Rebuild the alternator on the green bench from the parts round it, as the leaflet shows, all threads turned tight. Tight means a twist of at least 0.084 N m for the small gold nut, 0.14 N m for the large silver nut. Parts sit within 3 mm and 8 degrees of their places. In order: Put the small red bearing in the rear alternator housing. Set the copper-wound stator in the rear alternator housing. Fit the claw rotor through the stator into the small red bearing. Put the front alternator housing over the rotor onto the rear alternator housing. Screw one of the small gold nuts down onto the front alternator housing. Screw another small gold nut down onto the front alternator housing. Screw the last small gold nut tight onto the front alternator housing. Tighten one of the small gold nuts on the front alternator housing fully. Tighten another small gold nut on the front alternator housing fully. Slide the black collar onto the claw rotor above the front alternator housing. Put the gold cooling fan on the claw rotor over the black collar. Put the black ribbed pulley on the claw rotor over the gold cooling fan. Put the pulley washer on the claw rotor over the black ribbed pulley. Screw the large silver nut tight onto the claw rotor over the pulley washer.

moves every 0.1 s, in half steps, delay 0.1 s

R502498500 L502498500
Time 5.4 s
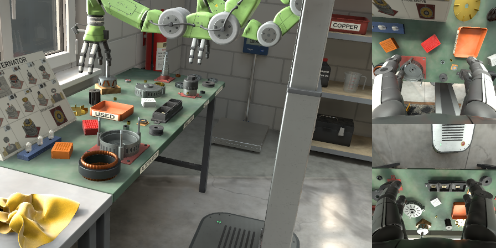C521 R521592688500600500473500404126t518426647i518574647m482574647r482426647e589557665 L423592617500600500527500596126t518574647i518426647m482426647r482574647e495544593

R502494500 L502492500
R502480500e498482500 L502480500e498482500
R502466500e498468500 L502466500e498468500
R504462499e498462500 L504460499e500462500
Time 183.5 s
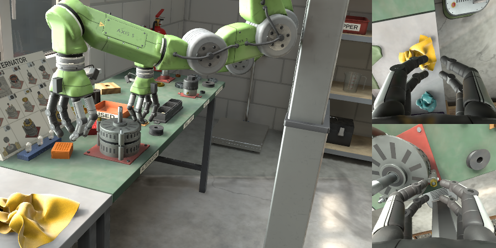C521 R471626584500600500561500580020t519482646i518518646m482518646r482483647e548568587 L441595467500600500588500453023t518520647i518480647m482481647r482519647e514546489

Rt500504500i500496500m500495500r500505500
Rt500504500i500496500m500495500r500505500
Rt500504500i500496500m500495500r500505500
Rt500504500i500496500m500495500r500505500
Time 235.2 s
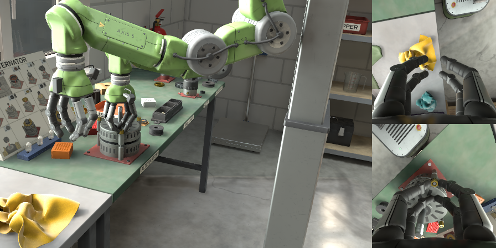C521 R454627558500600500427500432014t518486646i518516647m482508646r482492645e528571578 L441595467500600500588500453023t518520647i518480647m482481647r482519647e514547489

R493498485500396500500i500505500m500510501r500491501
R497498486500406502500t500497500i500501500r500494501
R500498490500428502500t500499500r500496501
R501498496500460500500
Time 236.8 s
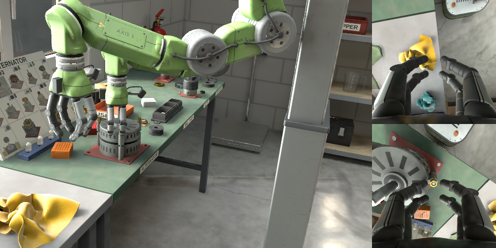C521 R453627553500600500521500402024t518480646i518520646m482520646r482480647e527569576 L441595467500600500588500453023t518520647i518480647m482481647r482519647e514547489

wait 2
Rt500505500i500495500m500495500r500505500
hold
R502498502r500505500
Rt500505500i500495500m500495500r500505500
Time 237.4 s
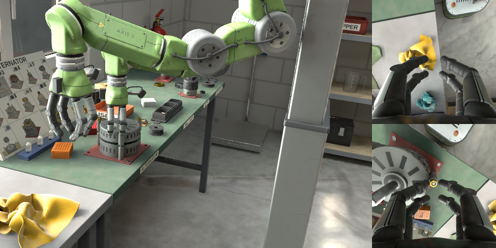C521 R453627553500600500521500402015t518485646i518516646m482515646r482485647e527569576 L441595467500600500588500453023t518520647i518480647m482481647r482519647e514547489

Ri500495500m500495500r500505500
Rt500505500m500495500r500505500
Rt500499500i500500499m500495500r500505500
Ri500500499m500495500r500505500
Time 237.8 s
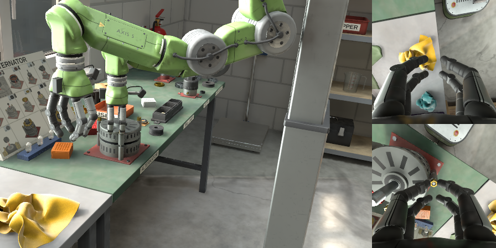C521 R453627553500600500521500402011t518487647i518514647m482510647r482490647e527569576 L441595467500600500588500453023t518520647i518480647m482481647r482519647e514547489

Rm500495500r500505500
Rt500502500m500499500r500501500
Rt500514494i500483492m500484491r500516491
Rt500525487i500467482m500469479r500531479
Rt500531481i500459472m500461469r500539469
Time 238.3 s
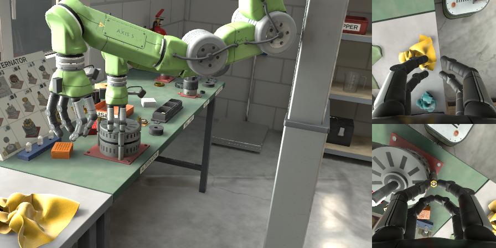C521 R453627553500600500521500402007t518489646i518512645m482505645r482495645e527569576 L441595467500600500588499453023t518520647i518480647m482481647r482519647e514547489

hold
R503498504500514500500m500463472
R501498506500536500500m500463472r500537471
R502498510500558500500
R505498513498578500500
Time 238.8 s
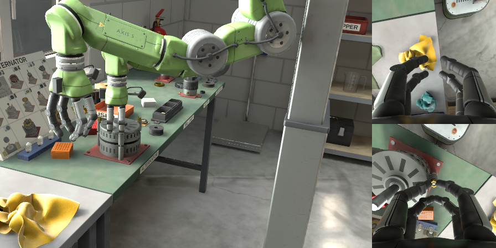C521 R453627554500600500503500400006t518489646i518511645m482505644r482495645e527569577 L441595467500600500588500453023t518520647i518480647m482481647r482519647e514547489

R505498515498590500500
R507498513500592500500
R508496511500584500500
R510496508500568500500
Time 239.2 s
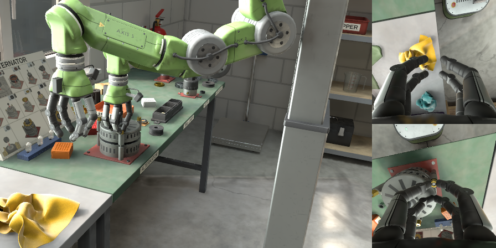C521 R454627557499600500441500419006t517489646i518511645m482505644r482495645e528571578 L441595467500600500588500453023t518520647i518480647m482481647r482519647e514547489

R507498507500546500500
R505498503500522500500
hold
hold
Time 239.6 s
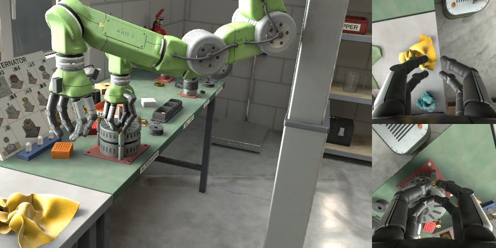C521 R455627557499600501421500439006t517489646i518511645m482505644r482495645e529571578 L441595467500600500588500453023t518520647i518480647m482481647r482519647e514547489

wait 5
Rt502529482i499460473
Ri499460473
Ri498460473
Ri498460473
Ri498460473
Ri498460473
Ri498460473
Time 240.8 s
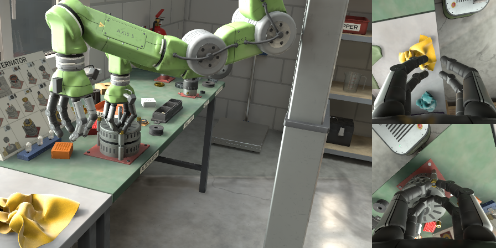C521 R455627557500600501421500439007t517489646i518511645m482505644r482495645e529571578 L441595467500600500588500453023t518520647i518480647m482481647r482519647e514547489

Ri498460473
Ri498460473
Ri498460473
Ri498460473
Rt502529482i498460473
Ri497460472
Ri497460472
Ri497460472
Ri497460473
Ri497460473
Ri497460472
Ri497460472
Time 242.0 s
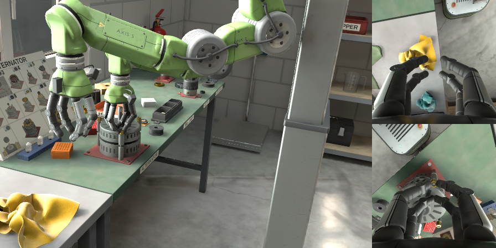C521 R455627557500600500421500439009t517488646i518512646m482506645r482494645e529571578 L441595467500600500588500453023t518520647i518480647m482481647r482519647e514547489

Ri497460472
Ri497460472
Ri497460472
Ri497460472
Rt501519491i498474486m500475485r500525485
Rt500503498i500495498m500495498r500505498
Rt500499500i500501500m500501500r500499500
Rt500499500i500501500m500501500r500499500
Rt500499500i500501500m500501500r500499500
Rt500498500i500502500m500502500r500498500
Rt501493500i500506500m500509500r500491500
Rt501493500i500508501m500510501r500490501
Rt501496500i500505501m500510501r500491501
Ri500501501r500494501
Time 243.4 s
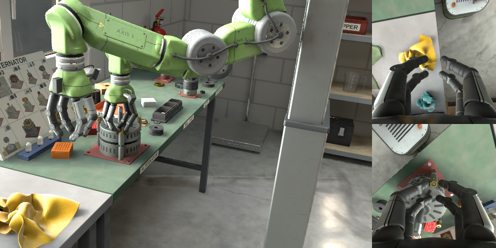C521 R455627557500600500421500439024t518480646i518520646m482515646r482485646e529571578 L441595467500600500588500453023t518520647i518480647m482481647r482519647e514547489

R502498502t500501500i500499500
R502496502
R502490502
R502480502
